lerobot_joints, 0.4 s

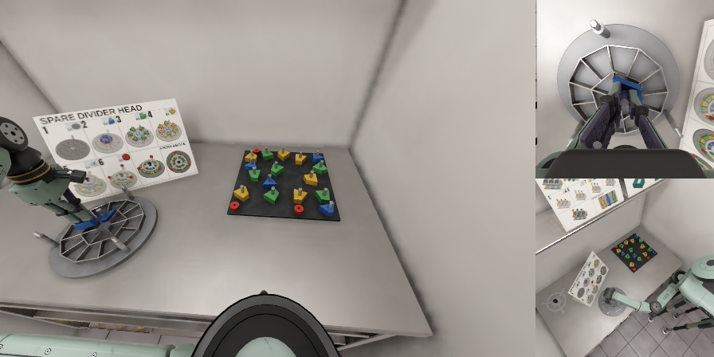R joints -93 102 84 69 81 100 97, 553 522 88, 0 0 -100, 96 27 0, 10. Torso joints 593. Base. Camera 239 -2 508, 73 -2 -68, -2 -100 0
{"j1.pos": -93.4, "j2.pos": 101.6, "j3.pos": 83.9, "j4.pos": 69.4, "j5.pos": 81.1, "j6.pos": 99.7, "j7.pos": 97.0, "grip.pos": 8, "t1.pos": 593.2, "forward.pos": 0.0, "left.pos": 0.0, "turn_left.pos": 0.0}

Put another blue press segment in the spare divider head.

{"j1.pos": -93.6, "j2.pos": 100.8, "j3.pos": 84.4, "j4.pos": 70.1, "j5.pos": 81.6, "j6.pos": 98.9, "j7.pos": 97.2, "grip.pos": 5, "t1.pos": 593.2, "forward.pos": 0.0, "left.pos": 0.1, "turn_left.pos": 0.0}
